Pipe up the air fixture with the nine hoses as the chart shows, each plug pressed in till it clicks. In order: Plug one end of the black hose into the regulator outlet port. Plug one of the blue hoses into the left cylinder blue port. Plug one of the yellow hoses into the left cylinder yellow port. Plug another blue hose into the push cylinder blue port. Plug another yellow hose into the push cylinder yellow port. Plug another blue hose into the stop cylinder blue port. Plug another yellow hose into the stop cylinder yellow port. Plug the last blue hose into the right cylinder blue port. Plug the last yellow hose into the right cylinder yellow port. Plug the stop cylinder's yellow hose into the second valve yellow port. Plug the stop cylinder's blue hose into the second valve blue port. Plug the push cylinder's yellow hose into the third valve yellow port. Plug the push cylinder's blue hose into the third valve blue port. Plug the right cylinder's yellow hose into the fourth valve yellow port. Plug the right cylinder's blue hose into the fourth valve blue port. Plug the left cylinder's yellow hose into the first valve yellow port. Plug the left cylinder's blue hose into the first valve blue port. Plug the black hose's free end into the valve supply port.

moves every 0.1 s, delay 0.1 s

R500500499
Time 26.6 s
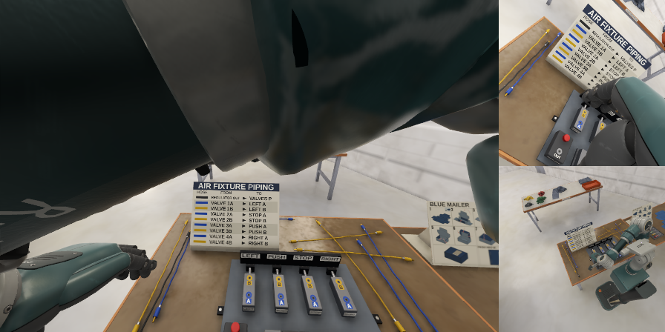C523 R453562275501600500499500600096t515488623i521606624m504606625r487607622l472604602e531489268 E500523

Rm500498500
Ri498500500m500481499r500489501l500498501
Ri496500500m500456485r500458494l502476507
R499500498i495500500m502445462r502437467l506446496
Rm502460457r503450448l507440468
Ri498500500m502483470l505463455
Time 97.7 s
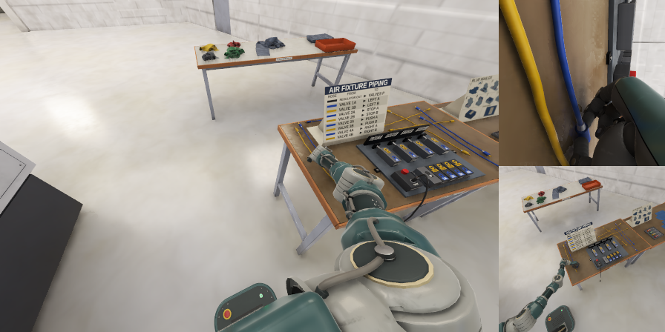C551 R618674366539570440585497552002t516534607i518559608m506543566r490540560l480537557e573597310 E477550

hold
hold
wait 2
R499501497
hold
hold
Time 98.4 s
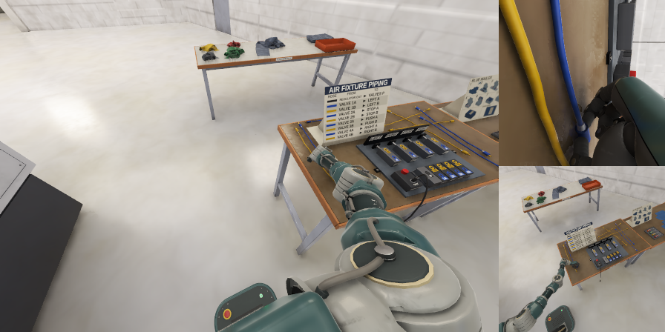C551 R618674366539570440585497552002t516534607i518559608m506543566r490540560l480537557e572597310 E477550

R499491496500500501500
R499481495501500502500
R500468495504499500500
R498460495507499497500
R497458498510498493500
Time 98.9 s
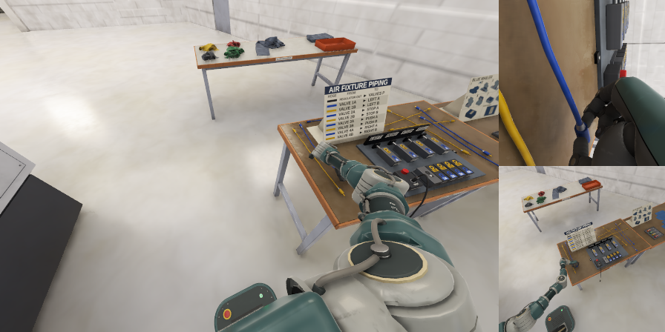C551 R617665365540572443585495553002t516534607i518559608m506543566r490540560l480537557e582594305 E477550

R496461501512498490500
R495465503513498489500
R496468503513498489500
R497469503513498489500
R498469504513499488500e506490499
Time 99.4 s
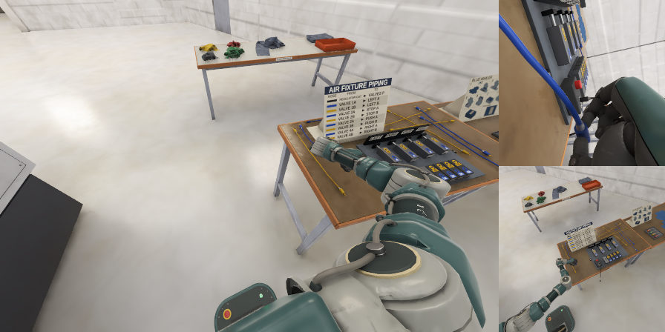C551 R616646367555575463579468552002t516534607i518559608m506543566r490540560l480537557e595585299 E477550

R499470506513499488500
R501471509513499488500
R504473511513499488500
R507473514513500488500
R508474516513500488500
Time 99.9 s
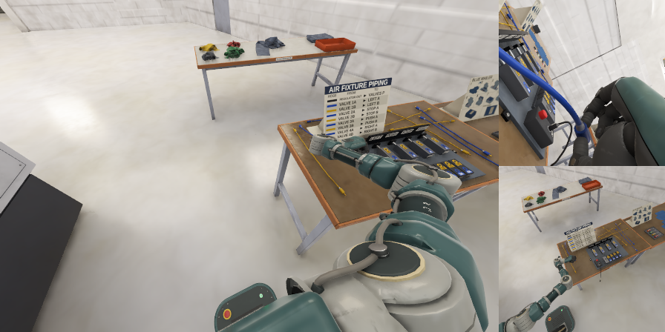C551 R618630374571568482568440542002t516534607i519559608m506543566r490540560l480537557e597581299 E477550

R508474516513499488500
R508474516513499488500
R509474516514500488500
R509475516514500488500
R508475516513500488500
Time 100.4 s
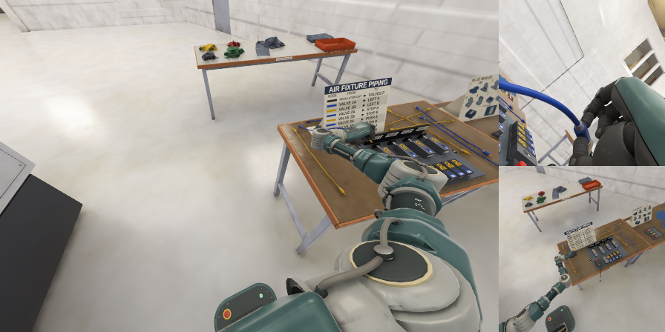C551 R623616384585553497552418524002t516534607i519559608m506543566r490540560l480537557e593582303 E477550

R507473516513499488500
R504470516514497489500
R497464513514495492500
R489459510514492495500e504487502
R483455506513489498500
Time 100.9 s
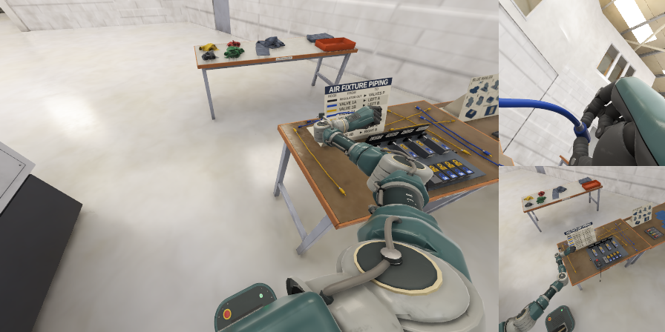C551 R624599394592536513536407504002t516534607i519559608m506543566r490540560l480537557e588582307 E477550

R478455504511487500500
R475456503510486502500
R473457502510486502500
R469461500509486502500
R464468496508485502500
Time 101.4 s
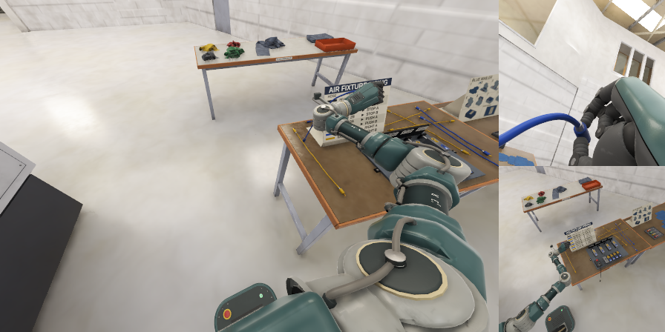C551 R611576398585533542539408494002t516534607i519559608m506543566r490540560l480537557e596573304 E477550

R458477491505484502500
R454487487503484502500e508492493
R453493485501485502500e506493495
R453495485501486502500
R452497485500486502500
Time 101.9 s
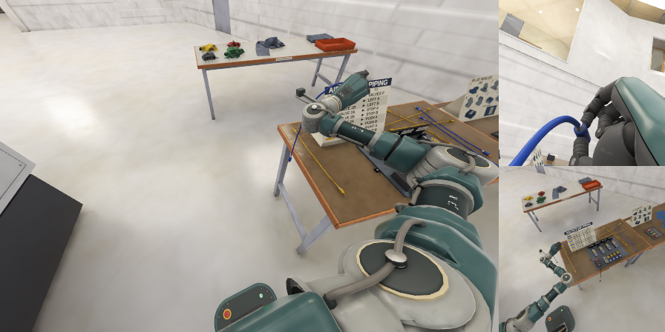C551 R588567393568533566543410500002t516534607i519559608m506543566r490540560l480537557e601568300 E477550

R452498485500486502500
R453497484500485502500
R453497484500485502500
R452497484500486502500
R452497485501486502500e493504507
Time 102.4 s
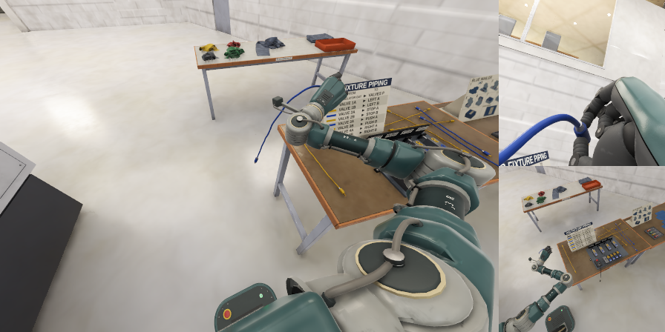C551 R562566386546535582545412512002t516534607i519559608m506543566r490540560l480537557e600570300 E477550

R453496485501486502500e492503508
R453496485500485502500
R453497484500485502500
R453496484501486502500
R453496485500486502500
